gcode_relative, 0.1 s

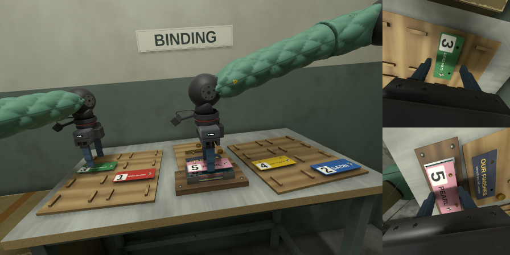R 635 -59 68, 0 0 -100, 96 -26 1, 55. L 879 271 54, 0 0 -100, 96 -29 0, 69. Camera 201 147 331, 89 -33 -30, -37 -93 -7

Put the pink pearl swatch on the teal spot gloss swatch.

T1 G91 G1 X-0.4 Y0.4 Z-2.5 A0.0 B0.0 C0.0 S52.4
